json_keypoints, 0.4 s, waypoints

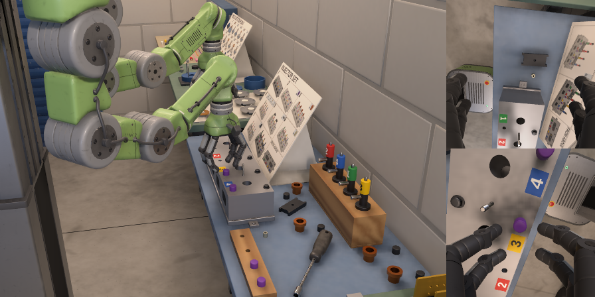R 384 139 113, 0 0 -100, -94 -33 0, 42, tips 18 -30 146, 18 29 146, -18 27 147, -18 -27 146. L 416 483 198, 0 0 -100, 100 9 0, 126, tips 18 74 147, 18 -74 147, -18 -74 147, -18 74 147. Base. Camera 185 -1029 682, 16 90 -41, 98 -18 -2
{"right": {"points": [384.1, 138.6, 233.1, 413.2, 149.2, 113.1, 354.3, 128.8, 113.2], "thumb": [18.4, -29.7, 145.9], "index": [18.4, 28.6, 146.3], "middle": [-18.4, 27.0, 146.6], "ring": [-18.4, -27.3, 146.4]}, "left": {"points": [416.1, 482.5, 318.2, 488.6, 489.0, 198.1, 343.1, 476.3, 198.4], "thumb": [18.4, 74.0, 146.6], "index": [18.4, -74.1, 146.5], "middle": [-18.4, -74.1, 146.5], "ring": [-18.4, 74.1, 146.5]}, "base": [0.0, 0.0, 0.000]}

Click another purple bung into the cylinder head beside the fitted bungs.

{"right": {"points": [387.1, 99.6, 286.9, 417.5, 106.4, 166.9, 356.3, 93.8, 166.9], "thumb": [18.4, -28.8, 146.1], "index": [18.4, 29.1, 146.3], "middle": [-18.4, 28.9, 146.4], "ring": [-18.4, -28.1, 146.0]}, "left": {"points": [415.6, 482.5, 318.5, 488.6, 488.8, 198.6, 343.1, 476.2, 198.3]}, "base": [0.1, 0.0, 0.000]}
